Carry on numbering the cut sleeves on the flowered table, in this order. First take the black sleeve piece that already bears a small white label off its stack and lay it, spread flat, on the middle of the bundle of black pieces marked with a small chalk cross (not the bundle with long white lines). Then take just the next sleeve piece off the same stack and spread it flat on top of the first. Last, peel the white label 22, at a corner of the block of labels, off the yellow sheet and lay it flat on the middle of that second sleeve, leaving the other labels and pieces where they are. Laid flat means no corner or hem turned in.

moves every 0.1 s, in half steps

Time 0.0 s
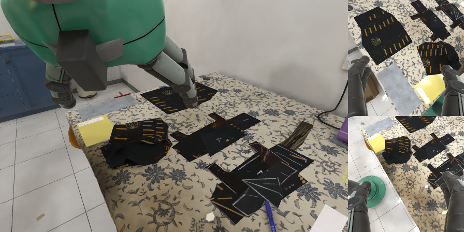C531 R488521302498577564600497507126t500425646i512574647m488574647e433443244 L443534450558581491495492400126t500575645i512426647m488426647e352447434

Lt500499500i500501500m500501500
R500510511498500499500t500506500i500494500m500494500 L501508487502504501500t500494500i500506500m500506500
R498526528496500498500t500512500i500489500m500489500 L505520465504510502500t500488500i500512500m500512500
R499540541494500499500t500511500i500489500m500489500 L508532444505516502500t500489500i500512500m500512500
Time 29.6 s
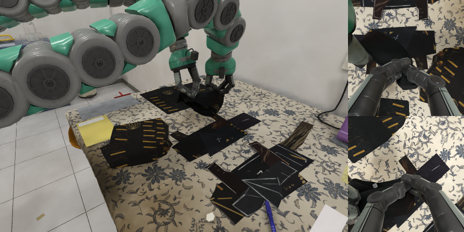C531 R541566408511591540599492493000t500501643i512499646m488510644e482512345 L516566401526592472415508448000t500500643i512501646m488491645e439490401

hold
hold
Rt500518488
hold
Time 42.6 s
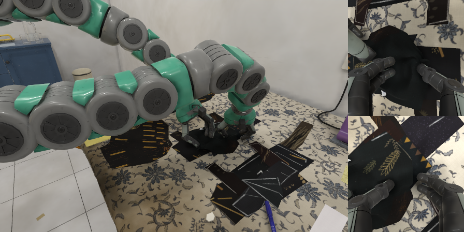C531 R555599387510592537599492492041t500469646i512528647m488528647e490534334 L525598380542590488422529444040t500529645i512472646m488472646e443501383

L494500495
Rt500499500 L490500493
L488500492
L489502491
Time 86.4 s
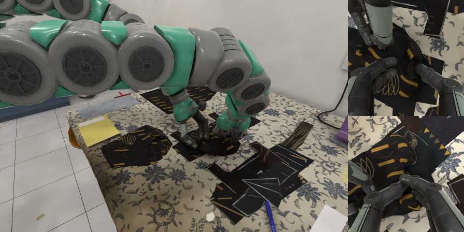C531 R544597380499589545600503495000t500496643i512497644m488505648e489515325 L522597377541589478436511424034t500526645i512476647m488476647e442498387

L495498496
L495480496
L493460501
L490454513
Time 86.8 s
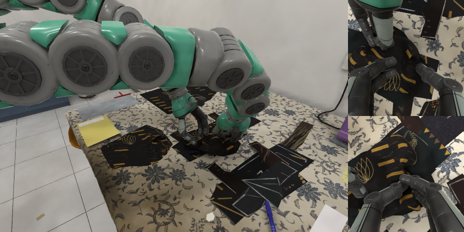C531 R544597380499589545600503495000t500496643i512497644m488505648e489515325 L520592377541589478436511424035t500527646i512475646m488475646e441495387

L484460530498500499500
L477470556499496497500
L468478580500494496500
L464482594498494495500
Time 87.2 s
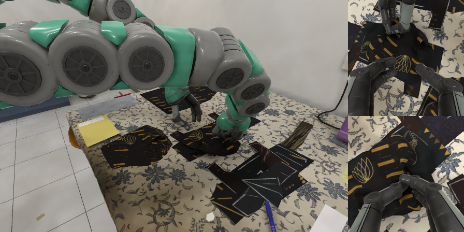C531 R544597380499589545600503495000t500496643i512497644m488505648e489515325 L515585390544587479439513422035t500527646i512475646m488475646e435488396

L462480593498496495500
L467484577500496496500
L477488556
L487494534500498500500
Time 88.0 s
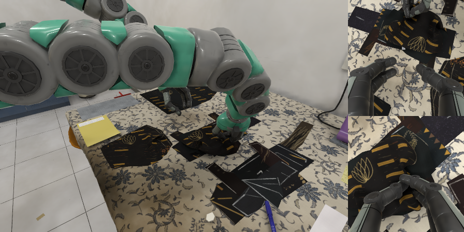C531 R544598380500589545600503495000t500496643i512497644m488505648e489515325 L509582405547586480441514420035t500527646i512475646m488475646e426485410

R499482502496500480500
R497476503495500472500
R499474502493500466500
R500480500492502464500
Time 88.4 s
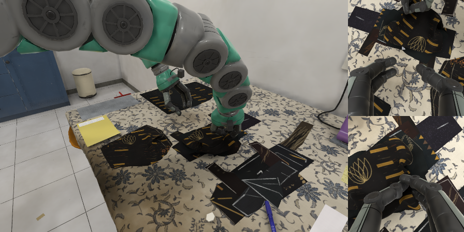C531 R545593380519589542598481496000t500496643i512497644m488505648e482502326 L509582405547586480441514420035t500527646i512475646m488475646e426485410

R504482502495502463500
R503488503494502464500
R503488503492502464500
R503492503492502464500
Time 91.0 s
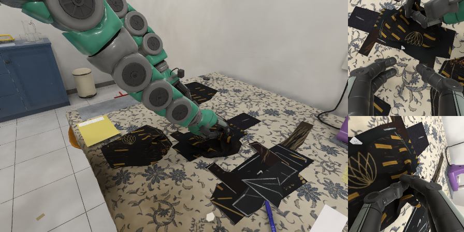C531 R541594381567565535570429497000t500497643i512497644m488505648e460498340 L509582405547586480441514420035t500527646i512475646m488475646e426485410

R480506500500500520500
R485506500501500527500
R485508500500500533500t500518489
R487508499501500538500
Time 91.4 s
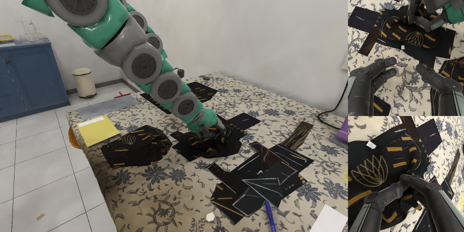C531 R537596381553577535583445496000t500497643i512497644m488505648e465495335 L509582405547586480441514420035t500527646i512475646m488475646e426485410

R490506498501500538500
R495506498501500538500
R495508498501500536500
R496506498502500529500
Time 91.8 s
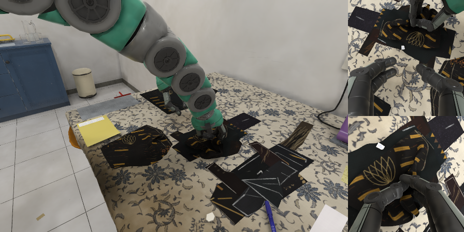C531 R535597381532588536595468496000t500497643i512497644m488505648e471495330 L509582405547586480441514420035t500527646i512475646m488475646e426485410

R497504501501500522500
R497504501501500513500
hold
hold
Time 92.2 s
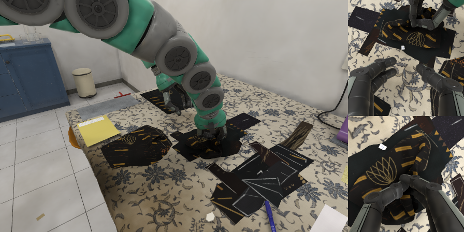C531 R535597381524590537597476496000t500497643i512497644m488505648e474497330 L509582405547586480441514420035t500527646i512475646m488475646e426485410

hold
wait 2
R499498502498500484500
R499492502498500471500
R502488501499500478500t500508494i500497497m500488493
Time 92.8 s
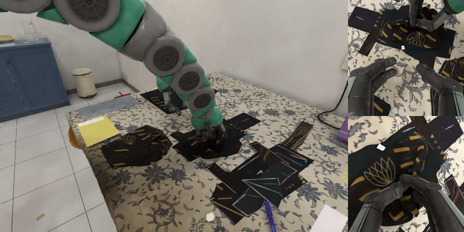C531 R535596381535586536593464496000t500497643i512497644m488505648e471495330 L509582405547586480441514420035t500527646i512475646m488475646e426485410

R505490498t500491500i500513501m500506497 L500500500
R506494501t500482502i500519502m500516499
R504498502t500478504i500525503m500520500
R504500502t500482503m500517501
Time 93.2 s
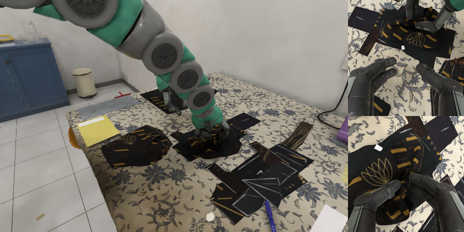C531 R536595381536586536593463496016t500482644i512514646m488517646e470494330 L509582405547586480441514420035t500527646i512475646m488475646e426485409

R505500502t500491501m500509500
Rt500497500i500505500m500503500
R505500502
R505498502
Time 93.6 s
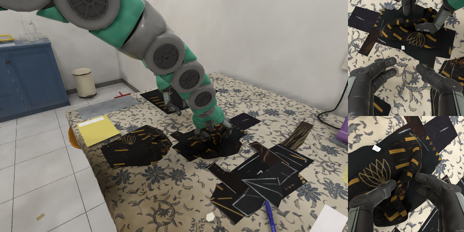C531 R537595381536586536593463496034t500474645i512525646m488525647e471494331 L509582405547586480441514420035t500527646i512475646m488475646e426485410

R505496502
R504482500
R503466497
R506460492
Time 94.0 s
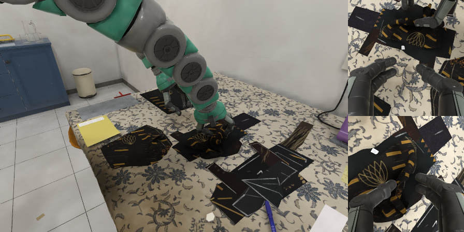C531 R538591381537586536593462496034t500474645i512525646m488525647e470492330 L509582405547586480441514420035t500527646i512475646m488475646e426485410

R509466489500502504500
R514472484501506513500
R519476482502510521500
R523478478502512525500
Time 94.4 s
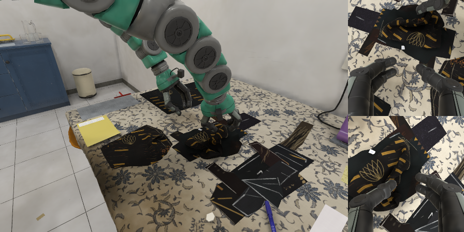C531 R541584378529589535596472490034t500474645i512525646m488525647e473489328 L509582405547586480441514420035t500527646i512475646m488475646e426485410

R526476477503512523500
R522476479503510519500
R516482485502506516500
R510490492500504509500
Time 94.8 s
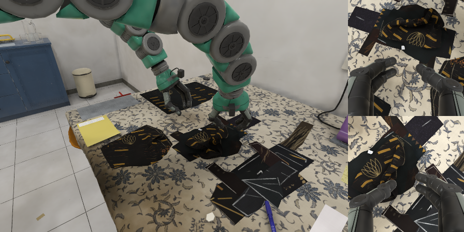C531 R545580374519592535598486484034t500474645i512525646m488525647e478491325 L509582405547586480441514420035t500527646i512475646m488475646e426485410

R503500497
hold
hold
L503506475500504504500
L505514450500506511500
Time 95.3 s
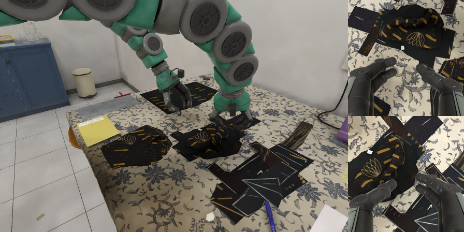C531 R545580374519592534598486484034t500474645i512525646m488525647e479491325 L509582404546586480440513421035t500527646i512475646m488475646e427485408

L510520425499510517500
L511524413498512519500
L511524404498514519500
L512522411498514519500
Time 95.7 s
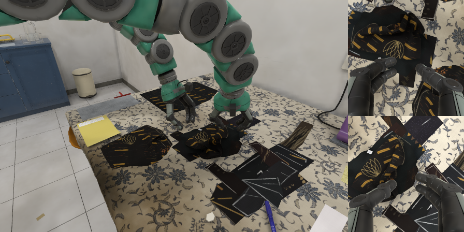C531 R545580373519592534598486483034t500474645i512525646m488525647e479491325 L511587386533591476433504426035t500527646i512475646m488475646e436488396

L506522428498512519500
L507516450499508513500
L505516469499504506500
L501524478
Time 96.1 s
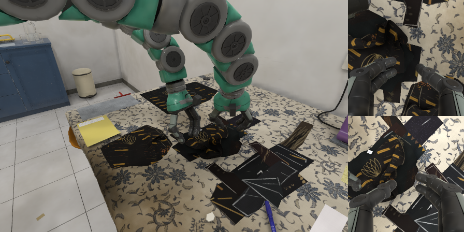C531 R545580374519592534598486483034t500474645i512525646m488525647e479491325 L512591374522594473428497430035t500527646i512475646m488475646e443494387

L500530489
L500530496
L500520500
hold
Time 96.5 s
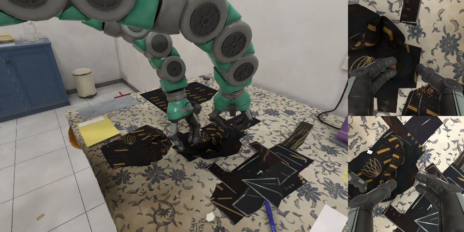C531 R545580374519592534598486484034t500474645i512525646m488525647e479491325 L512597373521594473428496431035t500527646i512475646m488475646e444497387

hold
hold
hold
L500504500
L500508500
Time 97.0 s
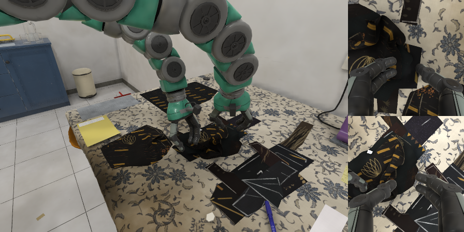C531 R545580374519592534598486484034t500474645i512525646m488525647e479491325 L512598373521594473428497431035t500527646i512475646m488475646e444497387

L500510500
L500508500
L500508500
L500508500
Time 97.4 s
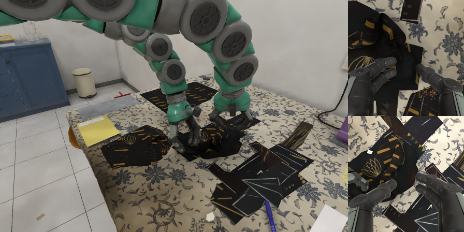C531 R545580374519592534598486484034t500474645i512525646m488525647e479491325 L512599373522594473428497431035t500527646i512475646m488476646e444499387

hold
L500500500m500499501
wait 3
Lm500498501
hold
L499500497
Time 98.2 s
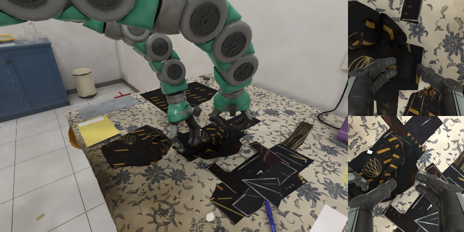C531 R545580373519592534598486484034t500474645i512525646m488525647e479491325 L512599373522594473428497431035t500527646i512475646m488476646e444499387

L499502497
L497502501m500498501
L494502508
L492502514
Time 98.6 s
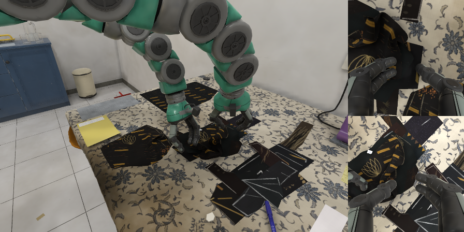C531 R545580373519592534598486483034t500474645i512525646m488525647e479491325 L511599374522594473428497431035t500527646i512475646m488475647e444498387

L490502517
L487502518
L487502518
L487504518
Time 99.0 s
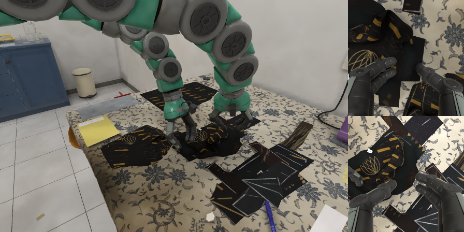C531 R545580374519592534598486484034t500474645i512525646m488525647e479491325 L509599377522594473428497431035t500527646i512475646m488475647e442497390

L489502519
L489502519
L489502519m500499500
L489502519
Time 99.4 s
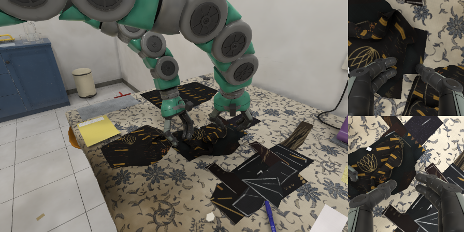C531 R545580374519592534598486484034t500474645i512525646m488525647e479491325 L507599381522594473428497431035t500527646i512475646m488475647e441496393

L489502519
L491502516
L494502508
hold
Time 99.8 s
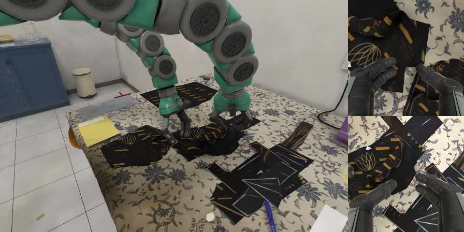C531 R545580374519592534598486484034t500474645i512525646m488525647e479491325 L505599384522594473428497431035t500527646i512475646m488475646e440495395

hold
Lm500499501
hold
R499502502501498498500
R493508506501492494500 L500504500
R489518510500484489500 L500506500
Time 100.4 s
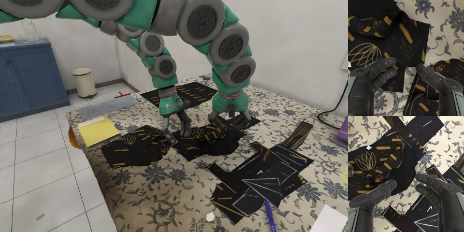C531 R544581374521591536598483487034t500474645i512525646m488525647e478491325 L505599384522594473428497431035t500527646i512475646m488476647e440495395

R485526513500478485500
R481530513501474483500 Lm500498501
R484526515502474481500
R485526513501476483500 Lm500497501
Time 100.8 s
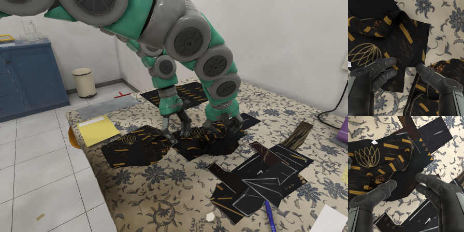C531 R541587377525588540595471505034t500474645i512525646m488525647e476492324 L505599384522594474428497431035t500527646i512475646m488476646e440496395

R488520512501482487500
R490520508501488492500
R489524506500494496500
R487530505
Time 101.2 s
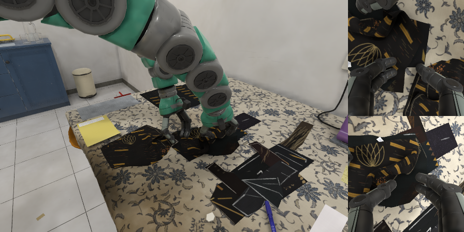C531 R538592379527587542593465512034t500474645i512525646m488525647e475495324 L505599384522594474428497431035t500527646i512475646m488476646e440495395

R487532505 Lm500497501
R491528505
R497514503
R499504502
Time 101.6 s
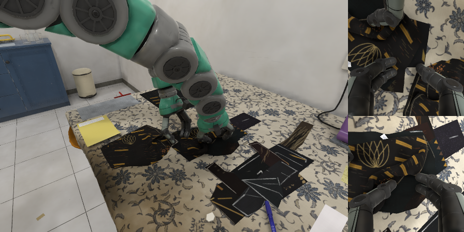C531 R537597380526587542593466512034t500474645i512525646m488525647e475498326 L505599384522594474428497431035t500527646i512475646m488475646e440496395

R500500500 Lm500496501
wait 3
R500504500
R500508500 Lm500496502
R500510500
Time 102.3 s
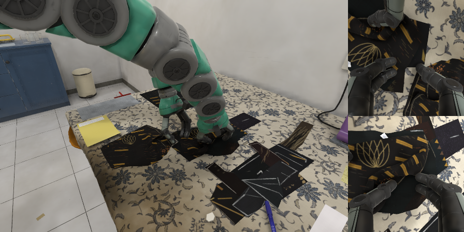C531 R537597380527587542593465512034t500474645i512525646m488525647e475498326 L505599384522594474428497431035t500527646i512475646m488475646e440496395

R500512500
R500500500 L500500500500500500500
hold
hold
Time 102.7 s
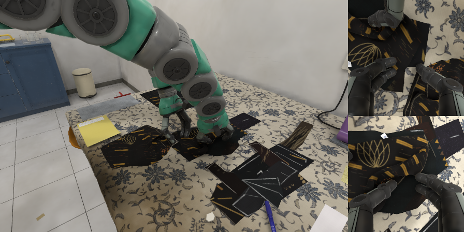C531 R537597380526587542593466512034t500474645i512525646m488525647e475498326 L505599384522594474428498431035t500527646i512475646m488474647e440495395

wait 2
Lm500497500
Rt500499501
hold
R503502499 Lm500498500
R508504497
R516504494
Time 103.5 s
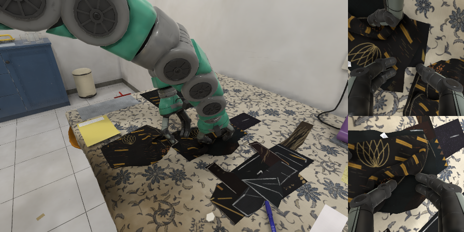C531 R537597380526587542593466512034t500474646i512525646m488525647e475498326 L505599384522594474428497431035t500527646i512475646m488474647e440495395

R520502494 Lm500499501
R520504494t500499500
R519506493t500499500
R518506490
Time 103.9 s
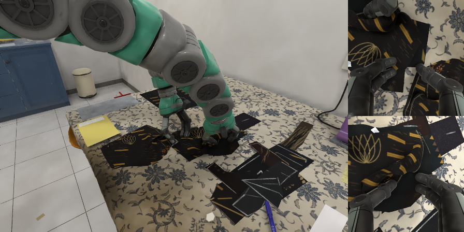C531 R541597378526587542593466512034t500474646i512525646m488525647e477500325 L505599384522594474428497431035t500527646i512475646m488474647e440495395

R519504491 Lm500499500
R521504492
R523504493
R521502492
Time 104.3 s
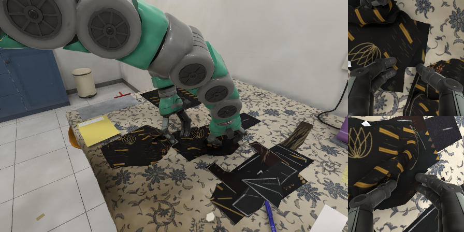C531 R545598377526587542593466512034t500474645i512525646m488525647e480503325 L505599384522594474428497431035t500527646i512475646m488474647e440495395

R519502491
R521504492 Lm500500501
R521504492
R521504492 Lm500500501
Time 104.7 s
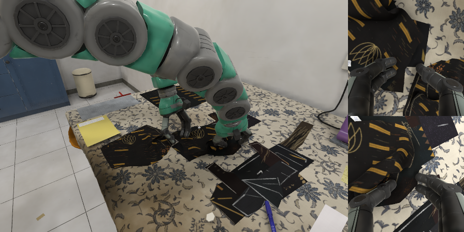C531 R549598375526587542593466512035t500473646i512525646m488525647e481505324 L505599384522594474428497431035t500527646i512475646m488474647e440495395

R519504491 Lm500500499
R519504491 Lm500500499
R521504492
R522502495
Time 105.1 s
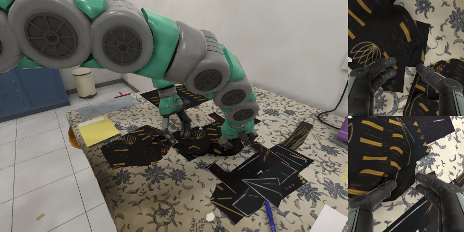C531 R553598374526587542593466512034t500474645i512525646m488525647e483508324 L505599384522594474428497431035t500527646i512475646m488475646e440495395

R520502494
R519502493
R513502495
hold
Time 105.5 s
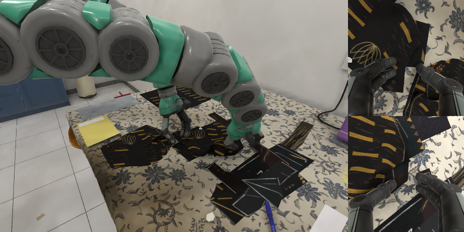C531 R557598372526587542593466512035t500473646i512525646m488525647e485510324 L505599384522594474428497431035t500527646i512475646m488475646e440495395

hold
hold
R501486498 Lm500501501
R500472496500500500500t500501500
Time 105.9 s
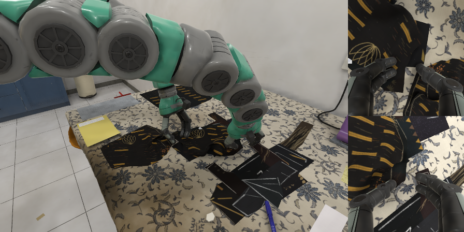C531 R557596372526587542593466512035t500473646i512525646m488525647e485510323 L505599384522594474428497431035t500527646i512475646m488475647e440495395

R499466493499498502500t500501500
R497470488499494506500
R496470480499488513500
R496470474497484516500 Lm500500499
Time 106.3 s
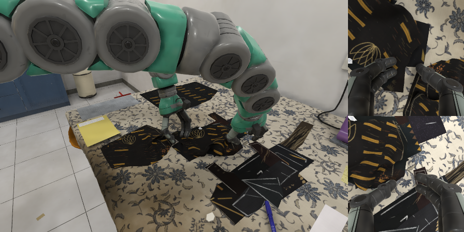C531 R556589369519588543594471518034t500474646i512525646m488525647e486506321 L505599384522594474428497431035t500527646i512475646m488475647e440495395

R495476478497484516500
R495480482496486514500
R498486490
hold
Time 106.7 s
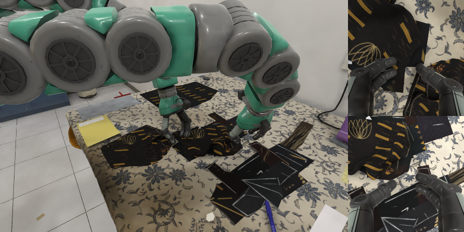C531 R555585366509590542594479526034t500474646i512525646m488525647e490509319 L505599384522594474428497431035t500527646i512475646m488475646e440495395

R498500499
hold
hold
hold
R495510511502506495500e481490509
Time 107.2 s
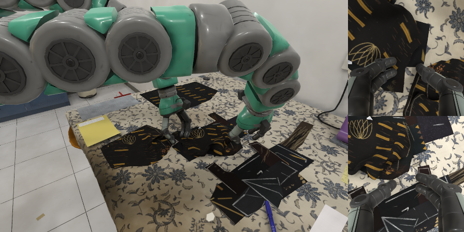C531 R555585365509590542594479526034t500474646i512525646m488525647e490509319 L505599384522594474428497431035t500527646i512475646m488475646e440495395

R488518521503514488500e465472515
R483522528504518482500
R482522525504518482500
R484526521501512487500
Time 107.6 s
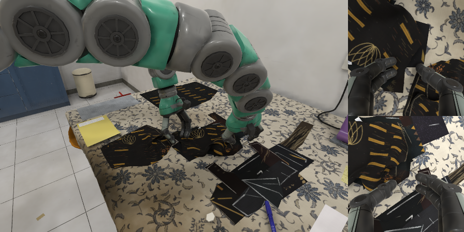C531 R552590370522587543594469514034t500474646i512525646m488525647e482503321 L505599384522594474428497431035t500527646i512475646m488475646e440495395

R492526512
R496534505499502497500
R499532502
R499520502
